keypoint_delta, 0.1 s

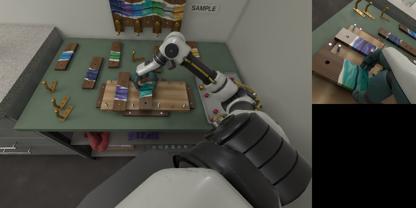R -26 480 395, -1 98 -18, -100 -1 -1, 49, tips 15 12 124, 24 76 125, 7 76 125, -10 43 56, -22 42 51. Base. Head -39 54. Camera 528, 4 84 54, 100 -5 0

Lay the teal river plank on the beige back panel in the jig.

R501506500484501500514501501t501518498i499490498m500492498r500500500l501500500
